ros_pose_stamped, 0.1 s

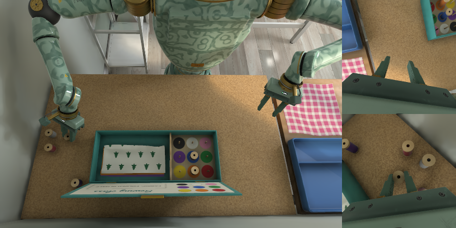R 483 -540 34, 46 -27 -85, -49 -87 1, 28. L 411 243 143, 34 -17 -93, -43 -90 1, 48. Base. Camera 706 -149 842, -37 3 -93, 1 100 3
right_pose: {position: {x: 0.4834, y: -0.5400, z: 0.0336}, orientation: {x: 0.930, y: -0.243, z: 0.264, w: 0.075}}
right_gripper: {position: 0.0282}
left_pose: {position: {x: 0.4113, y: 0.2427, z: 0.1431}, orientation: {x: 0.957, y: -0.216, z: 0.188, w: 0.046}}
left_gripper: {position: 0.0483}
base: {forward: 0.0000, left: 0.0000, turn_left: 0.000}

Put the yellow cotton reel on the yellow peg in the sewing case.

right_pose: {position: {x: 0.4838, y: -0.5400, z: 0.0390}, orientation: {x: 0.930, y: -0.243, z: 0.265, w: 0.075}}
right_gripper: {position: 0.0233}
base: {forward: 0.0001, left: 0.0001, turn_left: 0.000}
